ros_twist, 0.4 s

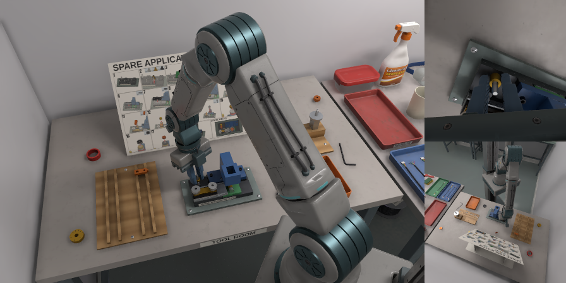R 443 -194 844, -16 6 -98, -35 -94 0, 16. Base. Camera 102 371 1677, 31 -62 -72, -90 -43 -2

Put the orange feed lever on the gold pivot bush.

twist: {linear: {x: 0.005, y: 0.000, z: 0.027}, angular: {x: 0.00, y: -0.02, z: 0.04}}
gripper: {position: 0.029}
cmd_vel: {linear: {x: 0.000, y: 0.000}, angular: {z: 0.000}}
